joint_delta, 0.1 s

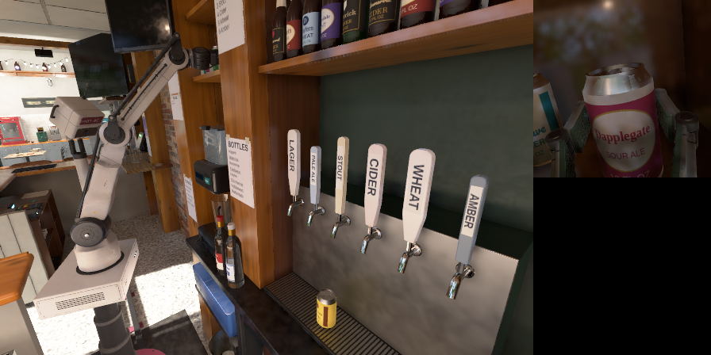R joints -1 23 43 124 14 57, 829 68 1021, 97 22 13, 22 -97 0, 64. Torso joints 481. Base. Camera 493 -1209 782, 28 92 -28, 95 -30 -4

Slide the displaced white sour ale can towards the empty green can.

R495485502513497486494
